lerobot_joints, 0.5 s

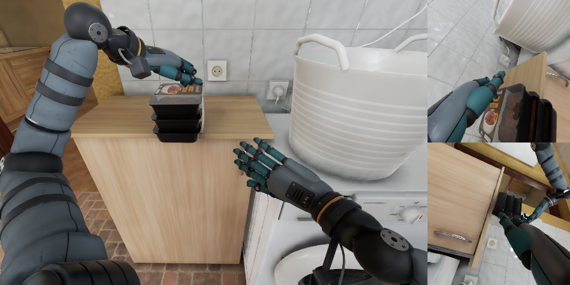R joints 87 19 -92 106 -2 -18 17, 457 196 15, 81 54 -23, -50 84 21, 29, tips 55 104 74, 27 143 97, 4 153 102, -18 145 97, -40 123 85. L joints 126 93 -73 101 79 -88 -7, 375 481 143, 31 32 -90, -95 9 -30, 0, tips 65 -96 80, 23 -80 105, 5 -84 111, -13 -79 106, -31 -69 91. Torso joints 612. Camera 116 66 300, 58 60 -55, 72 -70 0
{"right_j1.pos": 87.0, "right_j2.pos": 18.9, "right_j3.pos": -92.5, "right_j4.pos": 106.3, "right_j5.pos": -2.2, "right_j6.pos": -18.0, "right_j7.pos": 17.2, "right_grip.pos": 31, "right_thumb_x.pos": 55.1, "right_thumb_y.pos": 103.9, "right_thumb_z.pos": 74.2, "right_index_x.pos": 27.0, "right_index_y.pos": 143.2, "right_index_z.pos": 97.1, "right_middle_x.pos": 4.4, "right_middle_y.pos": 153.5, "right_middle_z.pos": 102.0, "right_ring_x.pos": -17.9, "right_ring_y.pos": 145.3, "right_ring_z.pos": 97.3, "right_little_x.pos": -40.2, "right_little_y.pos": 122.7, "right_little_z.pos": 85.4, "left_j1.pos": 126.3, "left_j2.pos": 93.0, "left_j3.pos": -72.5, "left_j4.pos": 100.9, "left_j5.pos": 79.0, "left_j6.pos": -88.2, "left_j7.pos": -7.1, "left_grip.pos": 0, "left_thumb_x.pos": 64.7, "left_thumb_y.pos": -95.7, "left_thumb_z.pos": 79.7, "left_index_x.pos": 23.0, "left_index_y.pos": -80.1, "left_index_z.pos": 105.1, "left_middle_x.pos": 4.8, "left_middle_y.pos": -84.2, "left_middle_z.pos": 111.1, "left_ring_x.pos": -12.9, "left_ring_y.pos": -78.7, "left_ring_z.pos": 105.9, "left_little_x.pos": -31.5, "left_little_y.pos": -68.8, "left_little_z.pos": 91.2, "t1.pos": 611.8}

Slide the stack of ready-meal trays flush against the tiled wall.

{"right_j1.pos": 86.7, "right_j2.pos": 18.8, "right_j3.pos": -92.5, "right_j4.pos": 106.2, "right_j5.pos": -2.4, "right_j6.pos": -18.1, "right_j7.pos": 17.1, "right_grip.pos": 30, "right_thumb_x.pos": 55.1, "right_thumb_y.pos": 103.9, "right_thumb_z.pos": 74.2, "right_index_x.pos": 27.0, "right_index_y.pos": 143.2, "right_index_z.pos": 97.2, "right_middle_x.pos": 5.2, "right_middle_y.pos": 152.6, "right_middle_z.pos": 102.7, "right_ring_x.pos": -17.9, "right_ring_y.pos": 145.3, "right_ring_z.pos": 97.4, "right_little_x.pos": -40.3, "right_little_y.pos": 122.7, "right_little_z.pos": 85.4, "left_j1.pos": 134.8, "left_j2.pos": 100.6, "left_j3.pos": -72.5, "left_j4.pos": 116.0, "left_j5.pos": 88.3, "left_j6.pos": -94.0, "left_j7.pos": -20.9, "left_grip.pos": 0, "left_thumb_x.pos": 64.2, "left_thumb_y.pos": -96.2, "left_thumb_z.pos": 79.7, "left_index_x.pos": 23.0, "left_index_y.pos": -80.2, "left_index_z.pos": 105.1, "left_middle_x.pos": 4.9, "left_middle_y.pos": -83.6, "left_middle_z.pos": 111.4, "left_ring_x.pos": -12.9, "left_ring_y.pos": -78.6, "left_ring_z.pos": 105.8, "left_little_x.pos": -31.9, "left_little_y.pos": -69.0, "left_little_z.pos": 90.7, "t1.pos": 613.6}
